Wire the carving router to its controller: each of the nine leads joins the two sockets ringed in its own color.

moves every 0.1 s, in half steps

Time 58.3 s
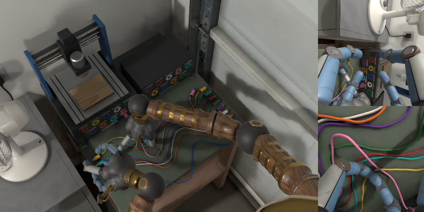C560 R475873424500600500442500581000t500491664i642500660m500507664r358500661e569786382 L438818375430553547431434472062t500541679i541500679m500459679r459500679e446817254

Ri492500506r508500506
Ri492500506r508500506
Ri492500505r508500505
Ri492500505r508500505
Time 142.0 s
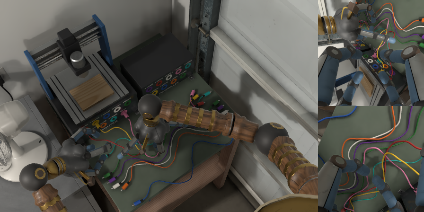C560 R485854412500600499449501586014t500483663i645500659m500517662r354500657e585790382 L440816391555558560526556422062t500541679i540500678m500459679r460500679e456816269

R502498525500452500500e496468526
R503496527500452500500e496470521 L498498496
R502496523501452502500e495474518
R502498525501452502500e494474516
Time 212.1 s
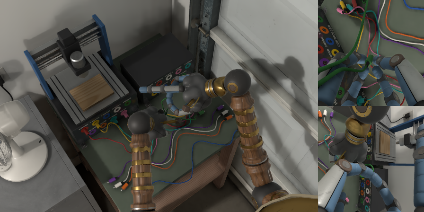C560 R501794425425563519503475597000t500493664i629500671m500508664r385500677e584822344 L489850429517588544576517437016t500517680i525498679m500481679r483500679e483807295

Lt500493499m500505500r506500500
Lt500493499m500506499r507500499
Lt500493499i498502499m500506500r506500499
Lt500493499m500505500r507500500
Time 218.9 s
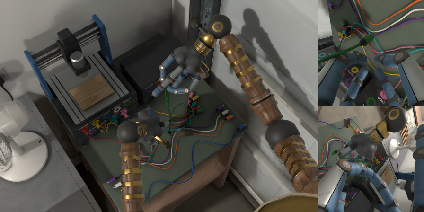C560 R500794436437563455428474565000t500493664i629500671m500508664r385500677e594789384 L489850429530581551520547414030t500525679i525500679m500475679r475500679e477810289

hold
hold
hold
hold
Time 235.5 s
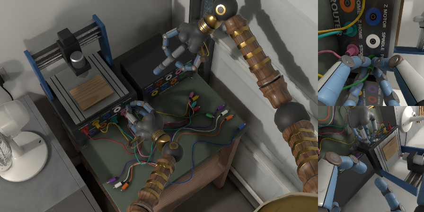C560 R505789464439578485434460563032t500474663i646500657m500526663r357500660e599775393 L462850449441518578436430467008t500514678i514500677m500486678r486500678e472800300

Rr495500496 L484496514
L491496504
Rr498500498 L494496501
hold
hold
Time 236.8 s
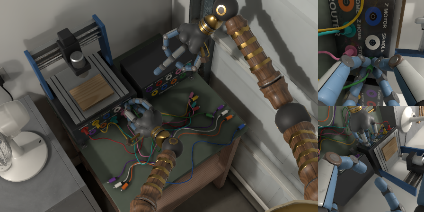C560 R505788463439578486434459563032t500474663i646500657m500526663r354500658e599775393 L461850451438519576437431465007t500513677i514500677m500486678r487500677e476796305

L479504522508500508500
L476504519508512508500
L473502518500516500500
L473498518490516493500
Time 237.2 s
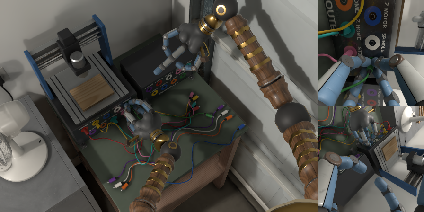C560 R505788463439578485434459563032t500474663i646500657m500526663r354500658e599775393 L461850451442514580437430466007t500513677i514500677m500486678r486500677e476797304

L477498521490504493500
L480498524495494498500
L481500526497494499500
L480500524
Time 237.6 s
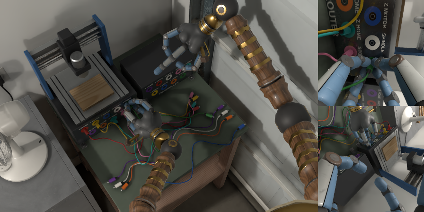C560 R505788463439578485434459563032t500474663i646500657m500526663r354500658e599775393 L461850451440516578437430466007t500513677i514500677m500486678r487499677e476797304

hold
hold
L486498508497506497500t500490495i485500492m500516491r515500492
L494496496495508498500t500501500i499500500m500501500r501500500
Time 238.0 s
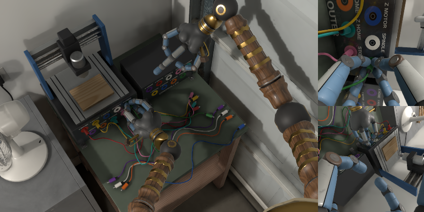C560 R505789464439578485434460563032t500474663i646500657m500526663r354500658e599775393 L461850451442517579436431468008t500513677i514500678m500485678r486499677e474798303

L496496495i501500500m500499500r499500500
L498496495t500501499i501500499m500499499r499500499
L503494492499502498500t500501499i501500499m500499499r499500499
L508494488
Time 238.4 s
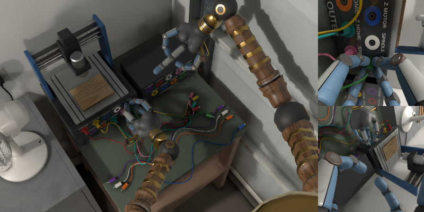C560 R504789464439578485434460563032t500474663i646500657m500526663r354500658e599775393 L461850450443519580435430470013t500516676i517500678m500483678r484499677e470800300

L508496488
hold
Li498500499
Lt500502503i502500501m500499501r498500502
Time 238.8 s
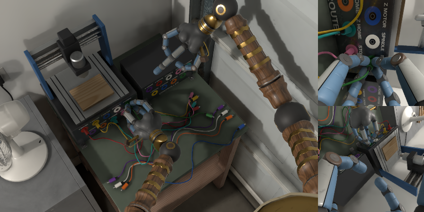C560 R505789464439578485434460563032t500474663i646500657m500526663r354500658e599775393 L462850449443519580435431470013t500516676i517500678m500482678r484500677e470800299

Lt500500503r501500502
Lt500499502
Lt500495500m500499500r504500500
Lt500495500r505500500
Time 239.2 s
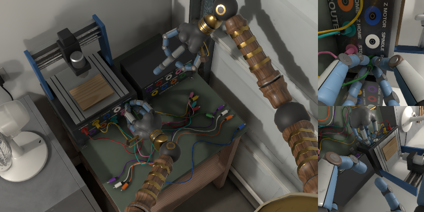C560 R505789464439578485434460563032t500474663i646500657m500526663r354500658e599775393 L462849449443519580435431470014t500515679i519500678m500481679r485499679e470800299

Lt500500499r502500500
Lt500494495i491500495m500511495r510501494
Lt500486491i480500489m500521488r520501487
Lt500485491i480500488m500521487r521501485
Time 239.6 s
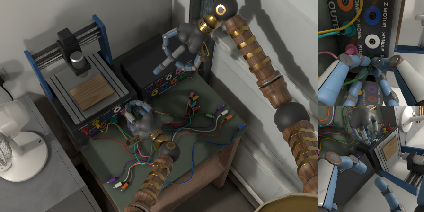C560 R505789464439578485434460563032t500474663i646500657m500526663r354500658e599775393 L462849449443519580435430470009t500513678i516500677m500484677r487500678e470800299

hold
Lt500484490i479500487m500522486r523501484
Lt500482488i476499484m500524484r526501482
Lt500480487i473499482m500527482r528501480
hold
L498498501
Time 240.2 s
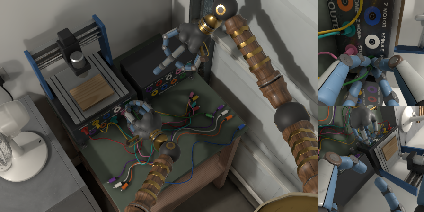C560 R504789464439578485434460563032t500474663i646500657m500526663r354500658e599775393 L462849449443519580435430470008t500513677i516500677m500485677r488500678e470800299

L492498508i474500483
L487496515496500495500
L483496521492498492500
L486500522497492499500i473499482m500528481
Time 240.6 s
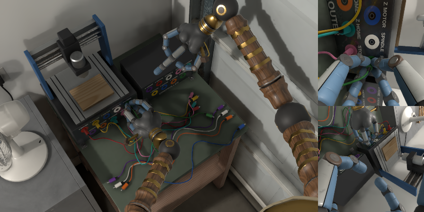C560 R505788463439578486434459563032t500474663i646500657m500526663r354500658e599775393 L461849450443522579433431471008t500513677i516501677m501485677r488500677e471799301

L486504524507486506500
L483506521513498510500
L479508518513512510500
L473504514500520500500
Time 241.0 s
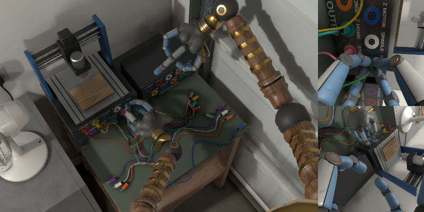C560 R505788463439578485434459563032t500474663i646500657m500526663r354500658e599775393 L461850450441513580438430465007t500514678i515502676m501487676r488501677e476798303

L473498514490520491500
L479498518492506492500
L484500522497490499500
L486500522498490501500
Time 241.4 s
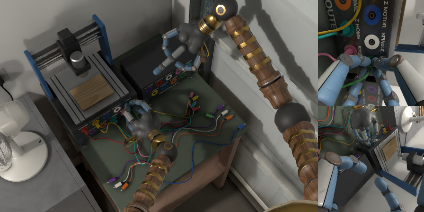C560 R504788463439578486434459563032t500474663i646500657m500526663r354500658e599775393 L461849450445518581434431471007t500513677i515501676m501486676r488500677e471799301

hold
hold
R495500498
L484500518
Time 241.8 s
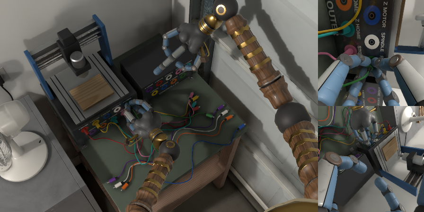C560 R505788463439578485434459563032t500474663i646500657m500526663r354500658e599775393 L461849450443519580435431470007t500513677i515501676m501486676r488500677e472799301

L492498506
L500496496500500500500
L501496493
hold
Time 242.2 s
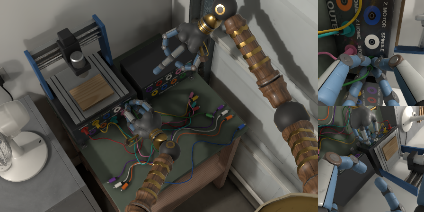C560 R504789464439578485434460563032t500474663i646500657m500526663r354500658e599775393 L461849450443519580435430470008t500513678i515501676m501486676r488500677e470800300

hold
hold
L495498504t500484491i480499488m500520487r521500486
L491500510t500489494i486499492m500514492r515500491
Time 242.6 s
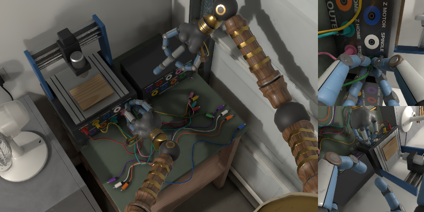C560 R505789464439578485434460563032t500474663i646500657m500526663r354500658e599776393 L461849450443519580435430470008t500513678i516501676m501486677r488500677e471800300

Lt500496498i495500497m500505497r505500497
L492498506t500500499i500499500m500499500r499500500
L496498500t500501500i501500500m500499500r499500500
L498498496t500502500i501500500m500499500r498500500
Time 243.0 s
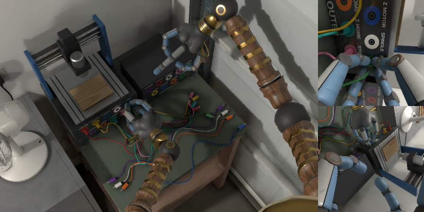C560 R505789464439578485434460563032t500474663i646500657m500526663r354500658e599775393 L461849450443519580435430470012t500515678i517501677m501484677r486500678e471800300

L500498496t500502500i502500500m500498500r498500500
L501496493
L514486476m500499500
L527476457499498498500i499500500m500501500e482516473
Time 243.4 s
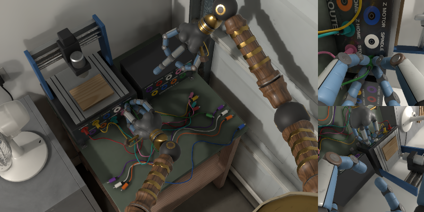C560 R504789464439578485434460563032t500474663i646500657m500526663r354500658e599775393 L463849448443519580435430470015t500517678i520501677m501482677r484500678e469801298

L531468447498496495500t500501500r498500500
L527458447497494493500t500502500i499499500m500500501r497500500
L517452444495492489500t500503501i501499501m499498501r496500501
R499502492499502498500t500503500m500498500 L503446442493488484500t500505500i504499501m499495501r495500501
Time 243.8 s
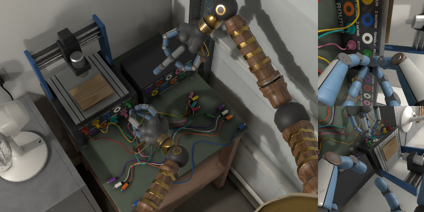C560 R504789464439578485434460563032t500474663i646500657m500526663r354500658e599775393 L468841437442525577432434470017t500519678i519501677m501482678r482500678e465807289

R495526465499510492500t500505500m500495500 L483450436491486480500t500509501i510500502m500490501r490500501
R492554433499518483500 L467454429491484480500t500514501i514500501m500485501r486500501
R491566419497522479500t500505500m500495500 L455458424490482478500t500516501i517500501m500482501r483500501
R491564419497524477500t500505500m500495500e505552463 L449460420488482477500t500513500i514500500m500486500r486500500
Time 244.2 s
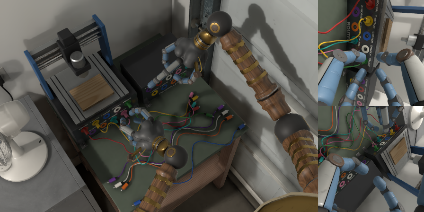C560 R503799453446584491438467571022t500479663i646500657m500521663r354500657e601786386 L463831422439540568425443467046t500534679i532500679m500468679r468500679e461812279

R491564421497524477500t500501499m500498499 L447462420488482477500
R491566421497522477500t500503498i497500503m500494497r503500503 L446464421488482479500m500496500r496500500e480506474
R489568422495522478500t500501500i500500501m500498499r501500500 L446466421488482477500
R489566422495522478500t500504498i497500503m500495497r503500502 L443464420488482477500
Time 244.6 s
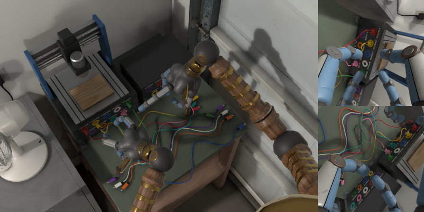C560 R502814436459591498448479583013t500483661i645500659m500516661r355500659e601798377 L451824404440557557420453462062t500541679i541500679m500460679r460500679e458815271

R489566422497522477500t500505497i494500505m500493495r505500504 L445464419488482477500
R491566421497522477500t500500501i501500499m500500501r496500496 L445464419486482478500
R489564422497522477500i505500496m500504504 L443464420485482476500
R490564423497522477500t500497503i505500496r490500491e478526470 L447466425488482477500
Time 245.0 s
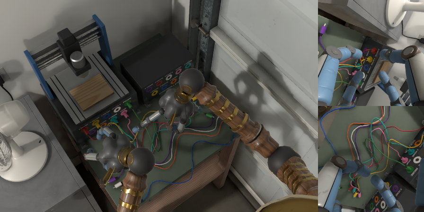C560 R500829419475597501461489591010t500485662i643500661m500514661r361500664e596807368 L440817387445572544418464457062t500541679i541500679m500459679r460500679e455816267

R490564423496520480500i503500497r491500492 L466478454492488486500
R491562425496518480500r495500496 L487492481
R492560427496518482500i502500498r495500496 L498498496
R493556429497518484500i504500496r498500498
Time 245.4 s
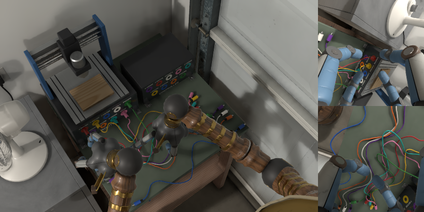C560 R498843403489599501474496596013t500483663i643500660m500516663r354500658e592813359 L436815381448576538418467454062t500541679i541500679m500459679r460500679e453815267

R493554429497516484500
R492550432498514486500e480516474
R494530457499508492500
hold
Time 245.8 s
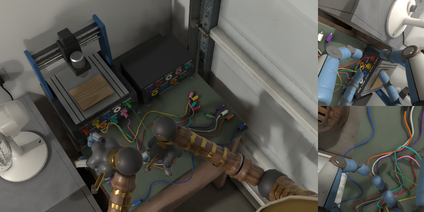C560 R497854390499600500484500599014t500483663i643500660m500516663r356500659e589818353 L435815381448576538418467453062t500541679i541500679m500459679r460500679e453815267

hold
R502500499500500500500
hold
R501502497
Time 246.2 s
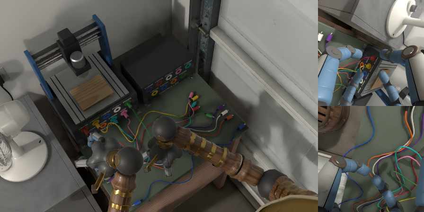C560 R497854390499600500484500599014t500483663i643500660m500516663r356500659e589818353 L436815381448576538418467454062t500541679i541500679m500459679r460500679e453815267

R500522496
R499548494
R499556494
R500552496
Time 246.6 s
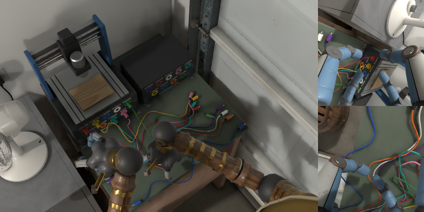C560 R497863390499600499484500599014t500483663i643500660m500516663r356500659e589820349 L435815381448576538418467453062t500541679i541500679m500459679r460500679e453815267

R502546495
R500540496e503504492
R501534497e503500497
R501526497
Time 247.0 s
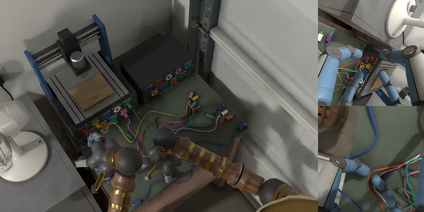C560 R497872389500600500484500599014t500483663i643500660m500516663r356500659e590821346 L435815381448576538418467453062t500541679i541500679m500459679r460500679e453815267

R501514497
hold
hold
Rt500502500i503500497m500498500r498500498
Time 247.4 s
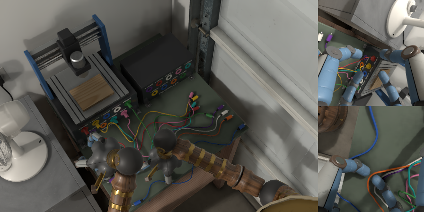C560 R497874389499600500484500599013t500484663i643500660m500516662r356500659e590822345 L435815381448576538418467453062t500541679i541500679m500459679r460500679e453815267

Rt500505500m500496500
hold
Rt500505500m500495500
Rt500504500m500496500
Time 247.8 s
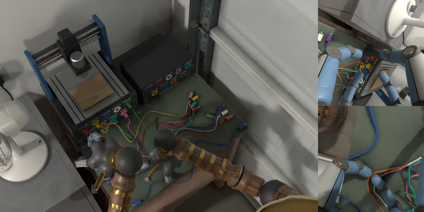C560 R497874389499600500484500599004t500489662i643500660m500513662r357500660e590822345 L435815381448576538418467453062t500541679i541500679m500459679r460500679e453815267

Rt500504500m500496500
Rt500504500m500496500
Rt500504500m500496500
Rt500504501m500498501
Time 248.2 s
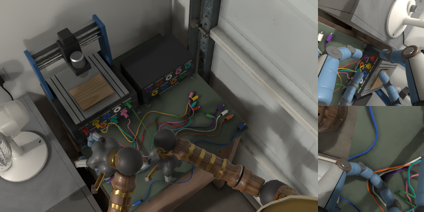C560 R497874389499600500484500599000t500493663i643500661m500510663r357500660e590822345 L435815381448576538418467453062t500541679i541500679m500459679r460500679e453815267

Rt500502500m500499500
Rt500503497i502500498m500494496r498500498
Rt500506494i498500501m500489492r502500502
Rt500508492i494500504m500486489r506500505
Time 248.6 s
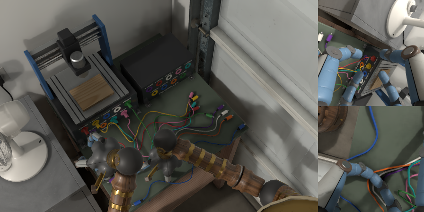C560 R497874389499600500484500599000t500494663i641500662m500510663r358500661e590822345 L435815381448576538418467453062t500541679i541500679m500459679r460500679e453815267

Rt500508493i493500506m500486490r508500506
Ri492500506r508500506
Ri492500506r508500506
Ri492500506
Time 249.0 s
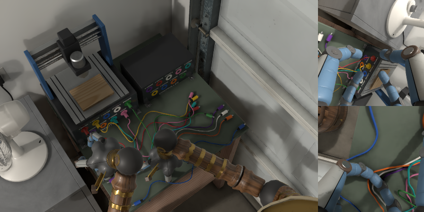C560 R497873389499600500484500599000t500494663i638500664m500509663r364500666e590822345 L436815381448576538418467453062t500541679i541500679m500459679r460500679e453815267

R499500498r507500505
R500480500i491500506
R503456501500500500500
R505434507501502502500
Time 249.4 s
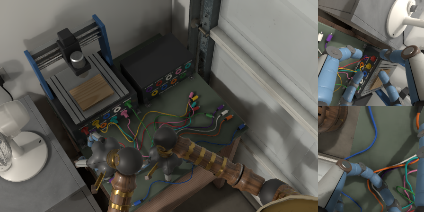C560 R497869390499600500484500599000t500494663i630500670m500509663r372500672e590821346 L435815381448576538418467454062t500541679i541500679m500459679r460500679e453815267

R510420513500502504500i494500503
R514414522499502512500i493500504e511486530
R520412531497504519500i493500504e521488523
R526412539498506525500i494500503e525494513
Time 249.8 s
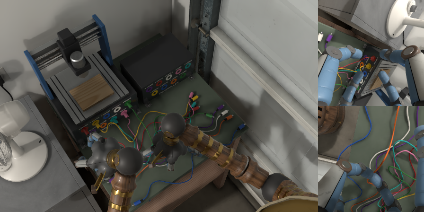C560 R500851395490600500487499599000t500494663i623500674m500509664r373500672e593819350 L435815381448576538418467453062t500541679i541500679m500459679r460500679e453815267

R528414544498506529500e528496505
R530418548497506534500i497500501e529498502
R528420549497508534500i497500501e527498501
R525428542498508531500i497500501e523498503
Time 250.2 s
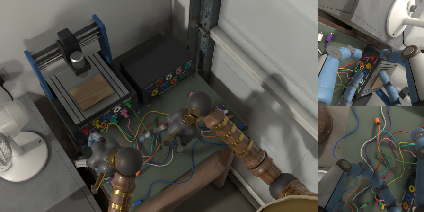C560 R505832405466594499492498600000t500494663i618500676m500509664r373500672e599819350 L436815381448576538418467454062t500541679i541500679m500459679r460500679e453815267

R521438532499506527500 L502500499501498497500
R513450520499504522500 L518506505505488481500
R507460512499504518500 L533510511507478462500
R504470505499504513500 L543514514508472455500
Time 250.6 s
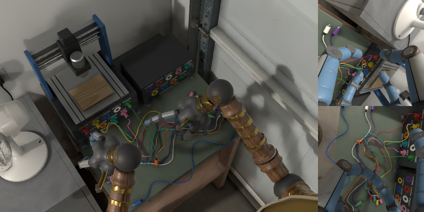C560 R508821411451587500496498600000t500494663i616500677m500509664r373500672e602819350 L440817383456582536418481445062t500541679i541500679m500459679r460500679e455814270

R503474501500502511500 L543514514509472452500
R501476497500502511500 L542514512509472452500
R500478496499502512500 L541514513509472452500
R501476497500502511500 L541516513509474452500
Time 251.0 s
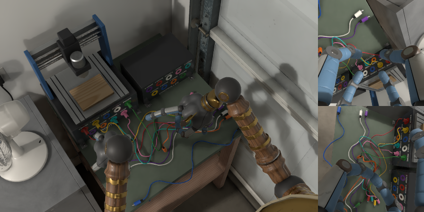C560 R508816411443582501498498600000t500494663i616500677m500509664r373500672e603820348 L450820386480592535432512428062t500541679i541500679m500459679r460500679e459814275

R501474497500502511500 L541516513509474452500
R500470496500502509500 L542514512510472454500
R501462497499502507500 L541514513510472454500
R501452497500502504500 L541518513509474452500
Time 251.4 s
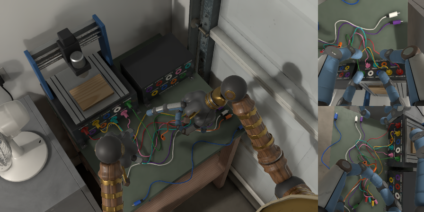C560 R508809411438578501500498600000t500494663i616500677m500509664r373500672e603820348 L460824390505592539457538418062t500541679i541500679m500459679r460500679e465816275

R498446496500500504500 L541518513509474452500
R498438496e506472543 L542518510510472454500
R498438496e506470548 L542516512510472454500
R500460496 L542518512510472454500
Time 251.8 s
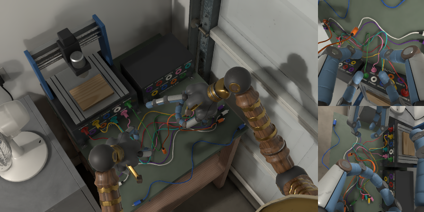C560 R508796411437577502500498600000t500494663i616500677m500509664r373500672e604815357 L471828394527583549492552415062t500541679i541500679m500459679r460500679e471820270

R498486496500500500500 L542518512510472454500
R499498498 L543518509512474453500
L539516509511476456500
L524510505506484473500
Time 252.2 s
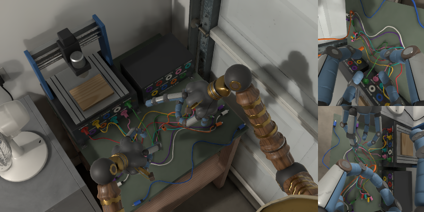C560 R508795411437577501500498600000t500494663i616500677m500509664r373500672e604814358 L481832397542567561528554421062t500541679i541500679m500459679r460500679e478826262

hold
L499500498502500499500
L498500496
hold
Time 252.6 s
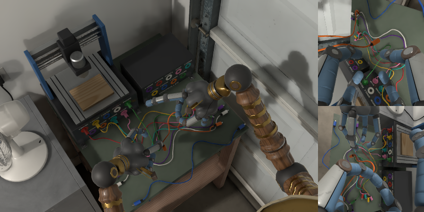C560 R508795411437577501500498600000t500494663i616500677m500509664r373500672e604814358 L482832397544565563532554422062t500541679i541500679m500459679r460500679e478826260

hold
hold
L501498497
hold
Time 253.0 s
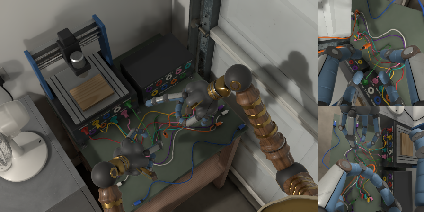C560 R508795411437577502500498600000t500494663i616500677m500509664r373500672e604814358 L482832397544565563532554422062t500541679i541500679m500459679r460500679e478826260

hold
hold
hold
hold
